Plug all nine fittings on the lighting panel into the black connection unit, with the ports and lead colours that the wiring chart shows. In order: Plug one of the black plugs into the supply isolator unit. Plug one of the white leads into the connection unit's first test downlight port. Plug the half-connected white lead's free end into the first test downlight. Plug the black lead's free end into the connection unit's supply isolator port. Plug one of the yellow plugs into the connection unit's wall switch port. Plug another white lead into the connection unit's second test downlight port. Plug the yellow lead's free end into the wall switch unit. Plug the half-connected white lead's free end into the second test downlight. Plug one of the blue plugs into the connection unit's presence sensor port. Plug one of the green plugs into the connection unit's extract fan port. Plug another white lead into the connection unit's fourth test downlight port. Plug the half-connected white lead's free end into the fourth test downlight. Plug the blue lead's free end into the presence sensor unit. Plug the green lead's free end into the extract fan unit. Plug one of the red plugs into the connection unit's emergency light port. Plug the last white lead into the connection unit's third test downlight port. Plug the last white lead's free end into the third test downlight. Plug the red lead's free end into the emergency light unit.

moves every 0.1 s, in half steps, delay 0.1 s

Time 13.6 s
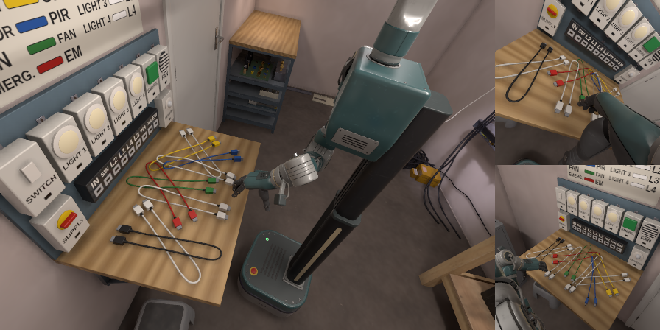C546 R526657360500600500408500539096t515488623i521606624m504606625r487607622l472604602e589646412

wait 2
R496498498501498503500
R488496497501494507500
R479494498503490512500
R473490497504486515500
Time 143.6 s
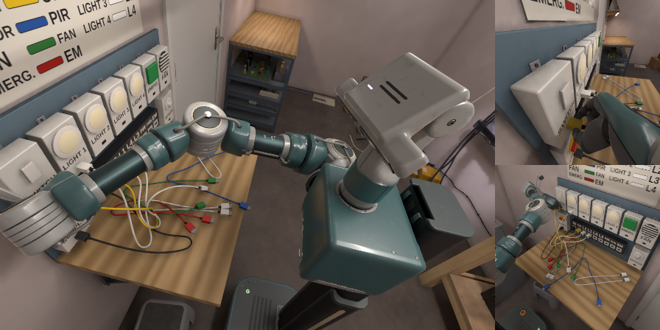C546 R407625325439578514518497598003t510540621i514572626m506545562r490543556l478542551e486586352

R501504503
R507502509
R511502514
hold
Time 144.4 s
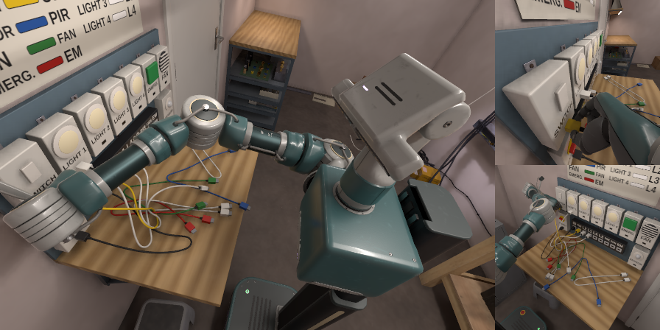C546 R409625326439578512516498599006t512535623i515566626m506545562r490543556l478542551e486584358

R503500499t501509498i501490498
R503498497t500499500i499500500
R513492495t500499500i497501500
R529482493t500499499i499502499
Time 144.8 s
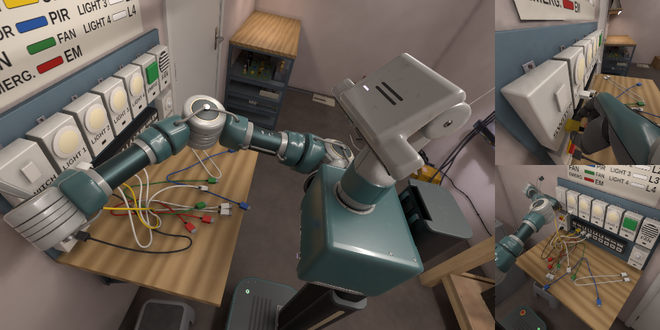C546 R410625326439578512516498599009t512532623i515568626m506545562r490543556l478542551e486584358

R555470489500502500500t500499499i500502499
R578464486501508498500t500493500i500505499m500499502r500499501l500499501e509466510
R603472484502518496500t501492501i500503500m500499506r500499502e521428492
R620484485502528494500t502493501m500498507r500498506l501498505e536400472
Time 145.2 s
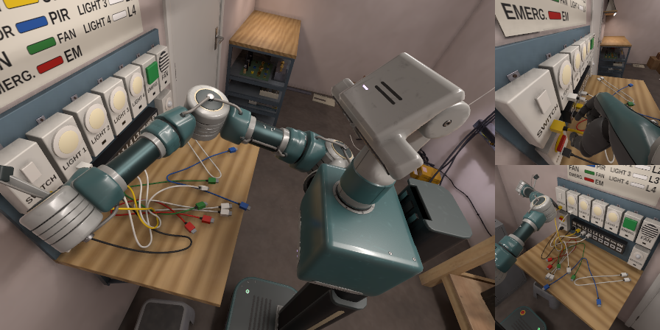C546 R424619324440579515522497598016t512527623i515572625m506544564r490542557l478541551e489576361

R632492488501536492500t502496501i500499500m500499507r500499504l501499504e544396458
R632496496500542489500m500500506r500497504l501499506e545410456
R625504517500556485500m500500502r500499505e541430461
R612516542501572483500m500500502l500499504e533452475
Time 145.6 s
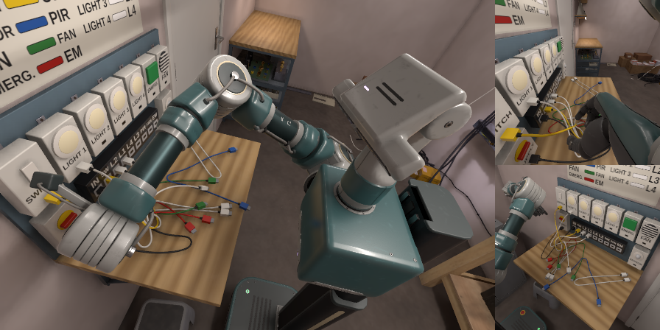C546 R451618324452581532549494587019t514523624i515571625m506543572r490540563l479540557e498556353

R591528566498584480500m500501502l500500502e515478500
R571534583495590481500l500500501e499498532
R556538596491594481500r500500501e489516570
R552540601490594483500
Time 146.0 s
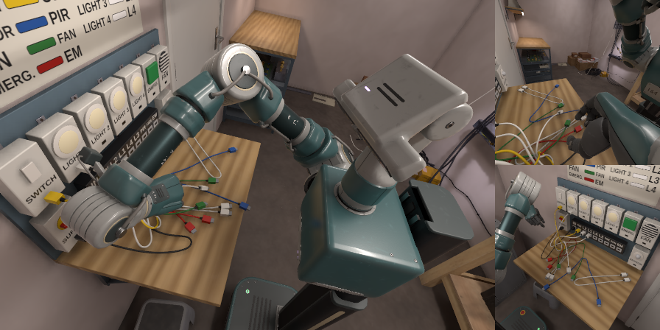C546 R468625340488586549589487544019t514523624i515571625m506544574r490540566l478539559e499554359

R550542605487592484500e493536626
R549544602486590487500e503548649
R544552600485588489500
R536562594486582492500e530564642
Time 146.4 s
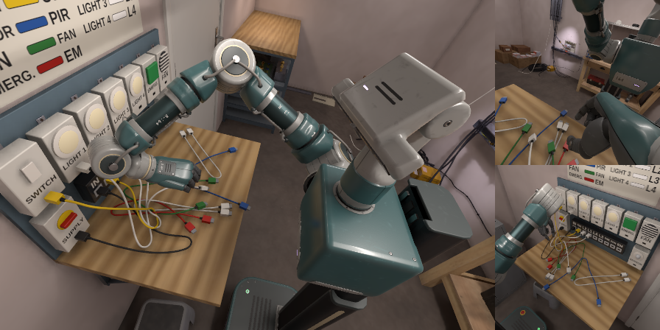C546 R479634361525590536597480484019t514523624i515571625m506544574r490540566l478539559e500562387

R522574584487570494500e533576625
R511582570488558497500e531590609
R498584556491548500500e522588579
R489584545493538501500e517588557
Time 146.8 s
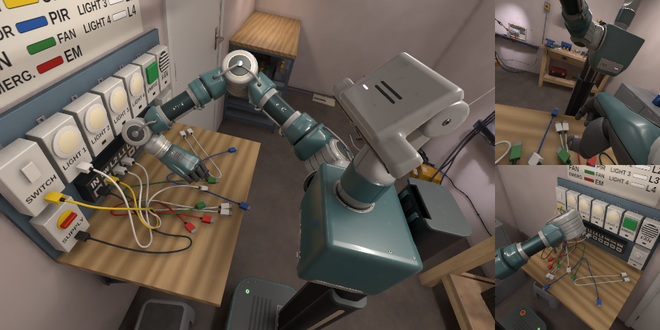C546 R482651376539591514580474446019t514523624i515571625m506544574r490540566l478539559e507579409

R486582537495530502500e508578536
R486578533495524502500e500566520
R488562523497518503500e495546507
R492542514497512501500e499528502
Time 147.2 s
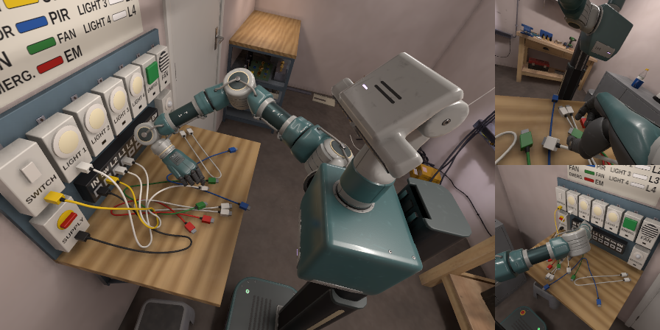C546 R479667383540592503569472433019t514523624i515571625m506544574r490540566l478539559e508592415

R498520506499506502500
hold
hold
R502498496500500500500
